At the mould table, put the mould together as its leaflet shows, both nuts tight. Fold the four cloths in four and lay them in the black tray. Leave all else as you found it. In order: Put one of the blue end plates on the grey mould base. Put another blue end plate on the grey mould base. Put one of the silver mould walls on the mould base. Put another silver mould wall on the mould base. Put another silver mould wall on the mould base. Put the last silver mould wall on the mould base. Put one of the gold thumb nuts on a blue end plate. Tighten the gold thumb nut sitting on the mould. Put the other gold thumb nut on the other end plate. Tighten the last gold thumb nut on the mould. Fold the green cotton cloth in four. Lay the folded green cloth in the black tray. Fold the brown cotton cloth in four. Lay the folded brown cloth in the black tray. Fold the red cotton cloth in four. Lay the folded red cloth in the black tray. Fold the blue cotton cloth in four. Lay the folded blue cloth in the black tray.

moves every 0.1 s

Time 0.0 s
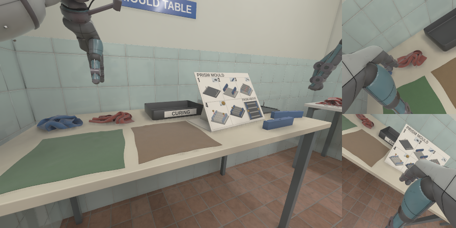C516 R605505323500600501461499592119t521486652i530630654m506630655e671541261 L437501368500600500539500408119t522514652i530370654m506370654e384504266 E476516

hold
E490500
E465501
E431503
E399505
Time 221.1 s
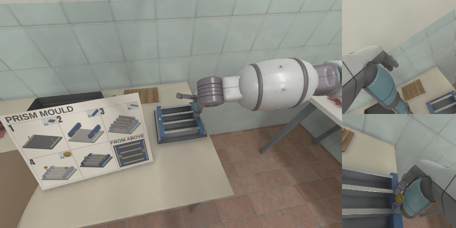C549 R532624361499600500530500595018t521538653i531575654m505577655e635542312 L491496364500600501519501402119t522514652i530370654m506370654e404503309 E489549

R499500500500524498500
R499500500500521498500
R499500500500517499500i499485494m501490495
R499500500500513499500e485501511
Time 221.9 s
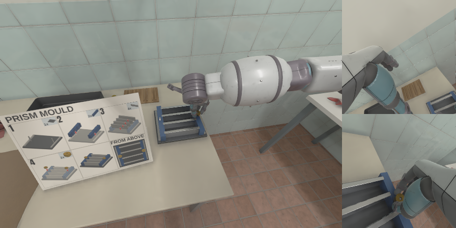C549 R532625361500600500563501578018t522538653i531575654m505577654e625544320 L491496364500600501519501402119t522514652i530370654m506370654e403503309 E489549

Rt505525492i499484495m501489496
Rt503514496i499491497m500494498
Rt500501499i500499499m500499499
Rt500499500i500500499m500500499
Ri500501500m500501500
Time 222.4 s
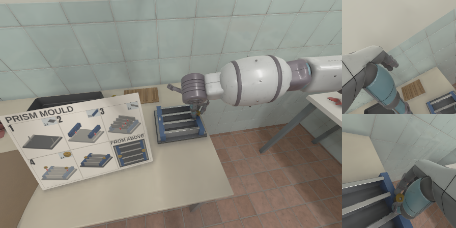C549 R532625361500600500563500578022t522536653i531577654m505579654e625544320 L491496364500600501519501402119t522514652i530370654m506370654e403503309 E489549

Rt500499500
Ri500501500m500501500
Rt500496500i500504500m500504500
Rt500495500i499508500m501507499
Ri499508500
Ri499508500m501503500
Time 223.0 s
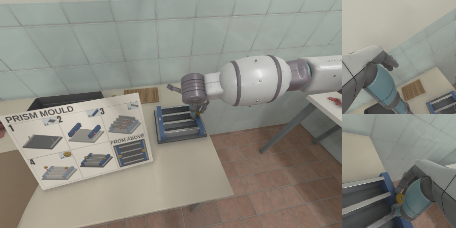C549 R531625361500600500563500578033t521531653i530584654m506586654e625544321 L491496364500600501519501402119t522514652i530370654m506370654e403503309 E489549

hold
Rm500499500
Rm500499500
Ri500498500
Ri500497500
R500500500500499500500
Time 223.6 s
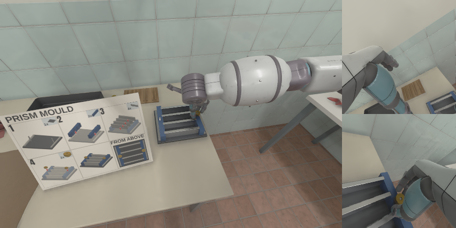C549 R532625361500600500563500578035t521531653i530587654m506585654e625544321 L491496364500600501519501402119t522514652i530370654m506370654e403503309 E489549

R500500500500493500500i500497500
R500500500500485500500
R499500499500477501500i501497500
R498500498500472501500i501496500e524493481
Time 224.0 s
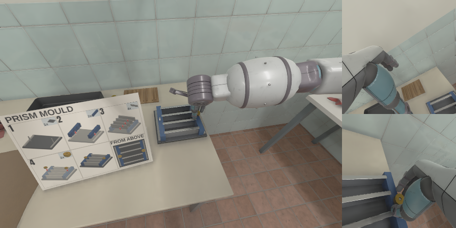C549 R532625361501600499544500590036t522531653i529589655m506585654e629544317 L491496364500600501519501402119t522514652i530370654m506370654e403503309 E489549

R497500498500466501500i502494500
R496500498500460502500i502492499e532492470
R494500498500455502500t499500501e534493466
R491500497500452503500t499499500e533493465
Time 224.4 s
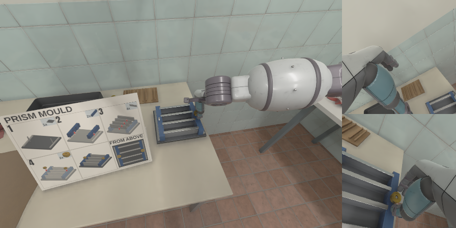C549 R534625362503600500494501600037t523531653i524592655m506585654e640540307 L491496364500600501519501402119t522514652i530370654m506370654e402504309 E489549

R488500496500452504500t499502500m500499500e527494469
R486500494499452504500t499505499i507489499m500498500e521494475
R483500492499454504500i508490499e512493484
R479500489498458505500t500498500i507495499m500501500e506490492
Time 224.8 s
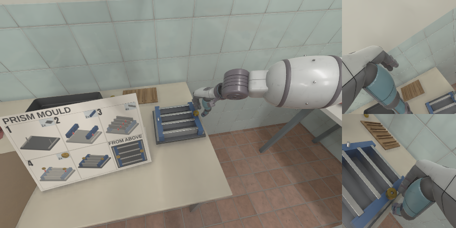C549 R535624363503600501443501582029t522535652i524585654m505583654e648537295 L491496364499600501519501402119t522514652i530370654m506370654e401503308 E489549

R476500486498461505500i508495500e498487501
R489501494499465502500i504500500e497486503
R499500500499468502500
R505502501498470502500i500501500
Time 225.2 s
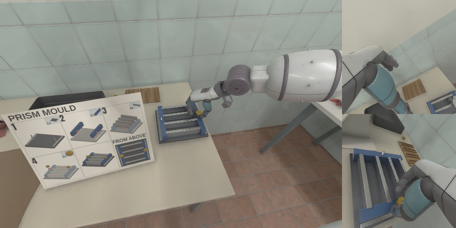C549 R532624360501600501412500547034t522531653i531584654m505585654e650532297 L491496364500600501519501402119t522514652i530370654m506370654e404503309 E489549

R505501502499471501500e492495509
R502500501499471501500e492498510
R499500500499470500500
R498500499499469500500
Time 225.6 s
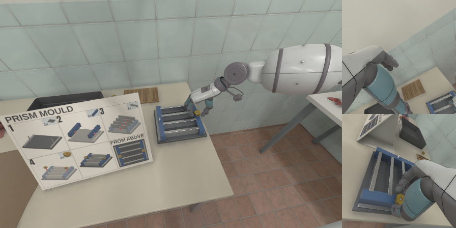C549 R532625360500600501400500508034t522531653i530585655m505585654e647532300 L491496364500600501519501402119t522514652i530370654m506370654e404503309 E489549

R500499500499464500500
R502500501499459500500e477509525
R502501501499455500500
R500500501499453500500e466504533
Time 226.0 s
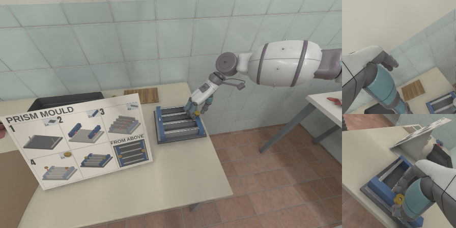C549 R533625360499600502412500453034t522531653i530585655m505585654e639537308 L491496364500600501519501402119t522514652i530370654m506370654e403503309 E489549

R500501500498453499500
R500500501499453499500e460501534
R500500501499453499500
R500500502500452499500e460498529
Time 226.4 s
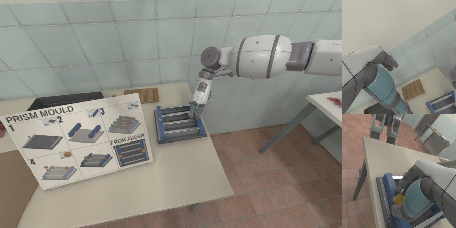C549 R533625360498600500458500409034t522531653i530585655m505585654e626537320 L491496364500600501519501402119t522514652i530370654m506370654e403503309 E489549

R500500502500453498500
R500500502500454498500e463494523
R500500501500457498500
R500500501500460498500e472492515
